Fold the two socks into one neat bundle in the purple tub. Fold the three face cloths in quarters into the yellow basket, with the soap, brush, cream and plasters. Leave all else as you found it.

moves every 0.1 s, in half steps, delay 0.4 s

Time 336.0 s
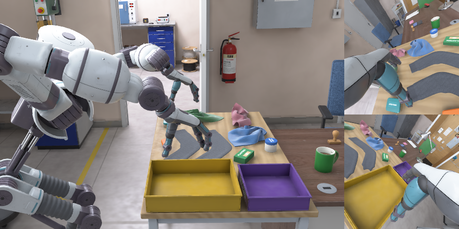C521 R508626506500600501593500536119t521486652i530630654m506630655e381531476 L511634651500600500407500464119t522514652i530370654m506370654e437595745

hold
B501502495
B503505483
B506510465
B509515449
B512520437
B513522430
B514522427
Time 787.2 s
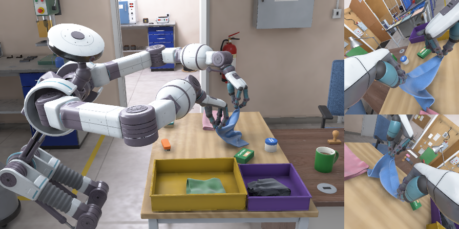C521 R550651614514599503597486521000t520544655i531561654m506561654e472599499 L579640648504600493440508579000t521451653i533444653m506434654e476594745

R508468484500482500500 L478474511499494497500
R509466482501480498500 L476474512496494498500
R511462483501478498500e480484478 L477474511496492498500
R511462483503478499500 L477474511496492498500
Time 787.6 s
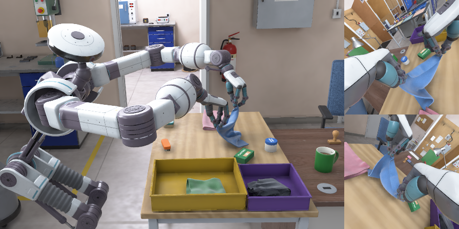C521 R551646612513599504594486530000t520544655i531561654m506561654e469598496 L576637649506599492438510578000t521451653i533444653m506434654e473593748

R511460483502478501500 L475472510498494499500
R512464481500478500500 L476478512498494499500
R514462485501476498500 L478478509498494499500e476482521
R514464485501476498500 L478478509499492497500
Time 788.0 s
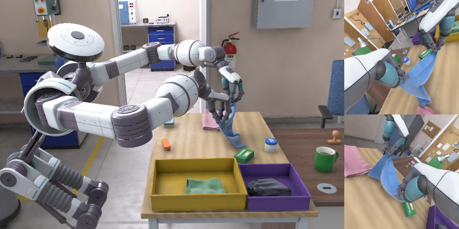C521 R553638609514599507588485544000t520544655i531561654m506561654e466596492 L571631651509599490434513574000t521451653i533444653m506434654e469590753

R514462485502478501500 L476476508499492497500
R516462486502478501500 L477476506496492498500
R517462488503478499500 L478480509498490499500
R517466488501478498500e503496504 L478482507498490499500
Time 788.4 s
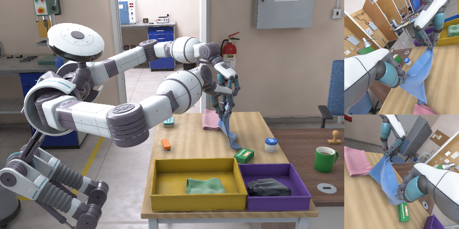C521 R555632606513599509581484557000t521544655i531561654m506561654e464595490 L567627653510599490431514571000t520451653i533444653m506434654e464587758

R517468488500480500500e505492507 L479482505499492497500
R516470490500482500500 L482486504498494499500
R512478495500486500500 L487490504498494499500
R509484496500490500500 L490492502
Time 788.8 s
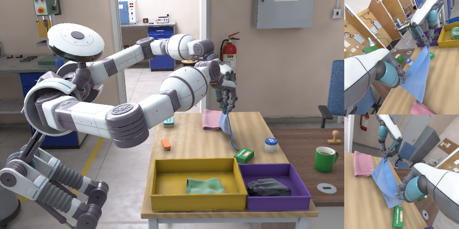C521 R559624604512599512571483568000t521544655i531561654m506561654e464595490 L563623655512599489426516566000t520451653i533444653m506434654e460585761

R505492498500494500500 L495496502500498500500
L497498501
hold
hold
